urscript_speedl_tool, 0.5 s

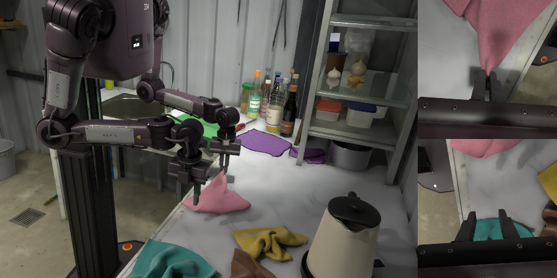R -34 555 783, 0 100 0, 95 0 -32, 38. L 86 613 1067, 0 100 0, -99 0 16, 6. Camera 676, 2 42 91, 100 -5 0

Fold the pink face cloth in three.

speedl(in_tool([0.077, 0.010, 0.005, -0.01, 0.01, -0.04]), a=5) # right
rq_move(167) # right
speedl(in_tool([-0.070, -0.024, 0.002, 0.01, -0.01, 0.18]), a=5) # left
rq_move(238) # left
